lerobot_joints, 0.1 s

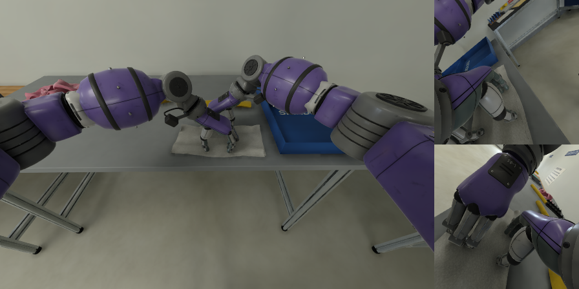R joints 112 17 -82 53 112 -69 -60, 617 -7 876, 0 1 -100, 0 100 1, 55, tips 15 11 125, 21 81 125, 4 82 125, -12 83 121. L joints 113 31 -87 88 105 -58 -40, 523 -4 876, 0 0 -100, 0 100 0, 55, tips 15 -11 125, 21 -81 125, 4 -82 125, -13 -82 122. Torso joints 359. Base. Head 0 46. Camera 187 0 1239, 70 0 -72, 0 -100 0
{"right_j1.pos": 112.5, "right_j2.pos": 17.1, "right_j3.pos": -81.7, "right_j4.pos": 53.4, "right_j5.pos": 111.7, "right_j6.pos": -68.8, "right_j7.pos": -60.3, "right_grip.pos": 58, "right_thumb_x.pos": 14.8, "right_thumb_y.pos": 11.1, "right_thumb_z.pos": 124.6, "right_index_x.pos": 21.4, "right_index_y.pos": 81.5, "right_index_z.pos": 125.1, "right_middle_x.pos": 4.0, "right_middle_y.pos": 81.6, "right_middle_z.pos": 125.1, "right_ring_x.pos": -12.3, "right_ring_y.pos": 82.5, "right_ring_z.pos": 121.3, "left_j1.pos": 112.8, "left_j2.pos": 30.8, "left_j3.pos": -86.7, "left_j4.pos": 88.0, "left_j5.pos": 105.4, "left_j6.pos": -58.4, "left_j7.pos": -39.8, "left_grip.pos": 57, "left_thumb_x.pos": 14.7, "left_thumb_y.pos": -11.4, "left_thumb_z.pos": 124.6, "left_index_x.pos": 21.0, "left_index_y.pos": -81.3, "left_index_z.pos": 125.2, "left_middle_x.pos": 3.8, "left_middle_y.pos": -81.5, "left_middle_z.pos": 125.2, "left_ring_x.pos": -12.9, "left_ring_y.pos": -82.5, "left_ring_z.pos": 121.7, "t1.pos": 358.8, "forward.pos": 0.0, "left.pos": 0.0, "turn_left.pos": 0.0, "pan.pos": 0.0, "tilt.pos": 45.9}

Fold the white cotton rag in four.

{"right_j1.pos": 112.4, "right_j2.pos": 17.0, "right_j3.pos": -81.7, "right_j4.pos": 53.0, "right_j5.pos": 111.7, "right_j6.pos": -68.7, "right_j7.pos": -60.6, "right_grip.pos": 53, "right_thumb_x.pos": 14.8, "right_thumb_y.pos": 15.1, "right_thumb_z.pos": 124.6, "right_index_x.pos": 21.4, "right_index_y.pos": 78.5, "right_index_z.pos": 125.1, "right_middle_x.pos": 4.0, "right_middle_y.pos": 78.6, "right_middle_z.pos": 125.1, "right_ring_x.pos": -12.3, "right_ring_y.pos": 79.5, "right_ring_z.pos": 121.3, "left_j1.pos": 112.6, "left_j2.pos": 30.8, "left_j3.pos": -86.7, "left_j4.pos": 88.0, "left_j5.pos": 105.3, "left_j6.pos": -58.3, "left_j7.pos": -39.9, "left_grip.pos": 53, "left_thumb_x.pos": 14.7, "left_thumb_y.pos": -15.4, "left_thumb_z.pos": 124.6, "left_index_x.pos": 21.0, "left_index_y.pos": -78.4, "left_index_z.pos": 125.2, "left_middle_x.pos": 3.8, "left_middle_y.pos": -78.6, "left_middle_z.pos": 125.2, "left_ring_x.pos": -12.9, "left_ring_y.pos": -79.5, "left_ring_z.pos": 121.7, "t1.pos": 358.6, "forward.pos": -0.1, "left.pos": 0.0, "turn_left.pos": 0.0, "pan.pos": 0.0, "tilt.pos": 45.7}
